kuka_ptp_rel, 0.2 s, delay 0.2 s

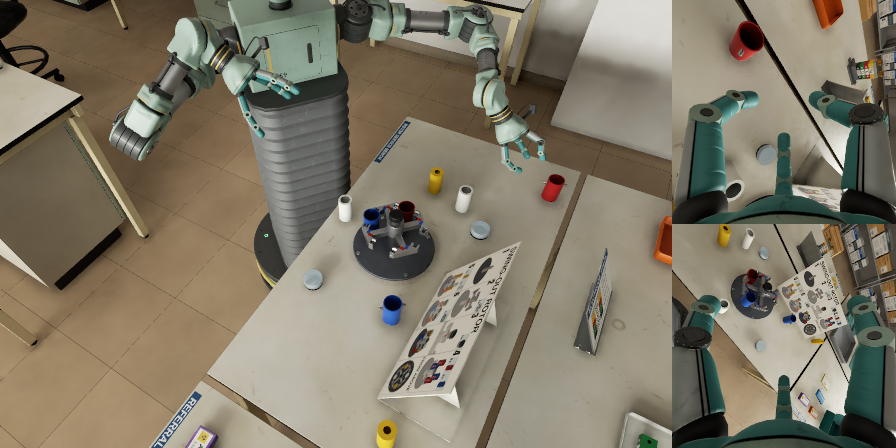R joints 81 43 -29 141 -124 113 -106, 384 -103 485, 48 61 -63, 87 -39 29, 142, tips 0 -82 147, 71 41 147, -71 41 147. L joints 64 78 -77 103 60 -74 -82, 527 578 198, 54 41 -73, 58 45 68, 64, tips 0 40 147, 35 -20 147, -35 -20 147. Torso joints 444. Base. Camera 1306 -245 1159, -61 17 -78, 32 94 -4

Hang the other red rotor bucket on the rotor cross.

L: PTP_REL {A1 -2.00, A2 -3.26, A3 -0.30, A4 -10.59, A5 -1.71, A6 4.96, A7 -0.65}
L: GRIP(64.8)
